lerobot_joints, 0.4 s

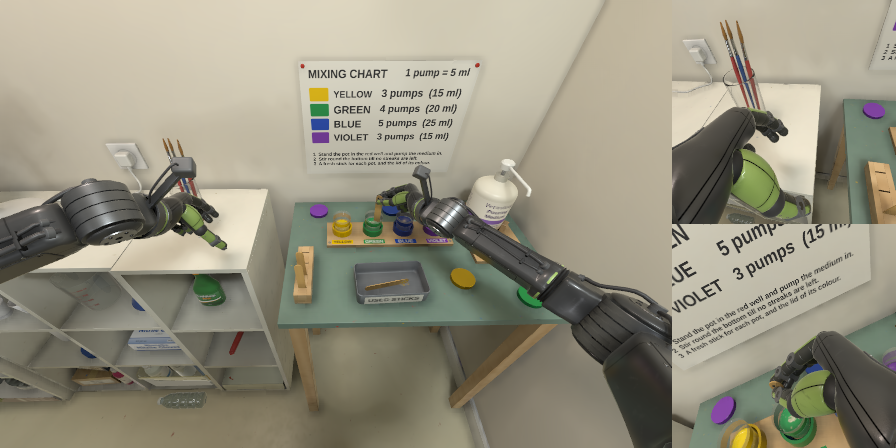R joints 56 36 -63 81 29 -32 109, 687 -123 122, 42 74 -52, 86 -50 -3, 0, tips 15 41 124, 23 52 126, 7 54 125, -10 43 56, -22 42 51. L joints 79 69 -78 124 50 -68 101, 499 245 194, 23 -40 -89, -86 -51 0, 80, tips 15 1 124, 24 -94 125, 6 -94 125, -10 -40 66, -21 -39 60. Torso joints 453. Base. Head 0 43. Camera 106 0 577, 73 0 -68, 0 -100 0
{"right_j1.pos": 56.3, "right_j2.pos": 35.7, "right_j3.pos": -62.9, "right_j4.pos": 80.7, "right_j5.pos": 28.6, "right_j6.pos": -32.4, "right_j7.pos": 109.4, "right_grip.pos": 0, "right_thumb_x.pos": 14.8, "right_thumb_y.pos": 41.2, "right_thumb_z.pos": 123.9, "right_index_x.pos": 23.3, "right_index_y.pos": 52.2, "right_index_z.pos": 125.7, "right_middle_x.pos": 7.0, "right_middle_y.pos": 53.7, "right_middle_z.pos": 124.6, "right_ring_x.pos": -10.3, "right_ring_y.pos": 42.8, "right_ring_z.pos": 55.7, "right_little_x.pos": -21.9, "right_little_y.pos": 41.8, "right_little_z.pos": 51.0, "left_j1.pos": 79.2, "left_j2.pos": 69.2, "left_j3.pos": -77.5, "left_j4.pos": 124.4, "left_j5.pos": 50.5, "left_j6.pos": -68.3, "left_j7.pos": 100.8, "left_grip.pos": 83, "left_thumb_x.pos": 15.0, "left_thumb_y.pos": 0.5, "left_thumb_z.pos": 124.4, "left_index_x.pos": 24.2, "left_index_y.pos": -93.9, "left_index_z.pos": 125.1, "left_middle_x.pos": 6.4, "left_middle_y.pos": -94.2, "left_middle_z.pos": 125.5, "left_ring_x.pos": -10.0, "left_ring_y.pos": -40.2, "left_ring_z.pos": 66.0, "left_little_x.pos": -21.3, "left_little_y.pos": -38.9, "left_little_z.pos": 59.6, "t1.pos": 453.0, "forward.pos": 0.0, "left.pos": 0.0, "turn_left.pos": 0.0, "pan.pos": 0.1, "tilt.pos": 43.0}

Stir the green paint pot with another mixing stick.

{"right_j1.pos": 55.2, "right_j2.pos": 35.4, "right_j3.pos": -62.9, "right_j4.pos": 84.3, "right_j5.pos": 24.5, "right_j6.pos": -35.1, "right_j7.pos": 113.3, "right_grip.pos": 0, "right_thumb_x.pos": 16.9, "right_thumb_y.pos": 53.4, "right_thumb_z.pos": 119.8, "right_index_x.pos": 21.6, "right_index_y.pos": 43.7, "right_index_z.pos": 122.3, "right_middle_x.pos": 5.6, "right_middle_y.pos": 47.1, "right_middle_z.pos": 121.0, "right_ring_x.pos": -10.4, "right_ring_y.pos": 43.0, "right_ring_z.pos": 55.3, "right_little_x.pos": -21.4, "right_little_y.pos": 41.3, "right_little_z.pos": 51.4, "left_j1.pos": 79.3, "left_j2.pos": 69.3, "left_j3.pos": -77.5, "left_j4.pos": 124.6, "left_j5.pos": 50.4, "left_j6.pos": -68.4, "left_j7.pos": 100.9, "left_grip.pos": 83, "left_thumb_x.pos": 15.1, "left_thumb_y.pos": 1.0, "left_thumb_z.pos": 124.3, "left_index_x.pos": 24.2, "left_index_y.pos": -94.0, "left_index_z.pos": 125.1, "left_middle_x.pos": 6.4, "left_middle_y.pos": -94.3, "left_middle_z.pos": 125.5, "left_ring_x.pos": -10.0, "left_ring_y.pos": -40.3, "left_ring_z.pos": 65.8, "left_little_x.pos": -20.9, "left_little_y.pos": -38.9, "left_little_z.pos": 59.1, "t1.pos": 453.0, "forward.pos": 0.0, "left.pos": 0.1, "turn_left.pos": 0.0, "pan.pos": 0.0, "tilt.pos": 43.0}
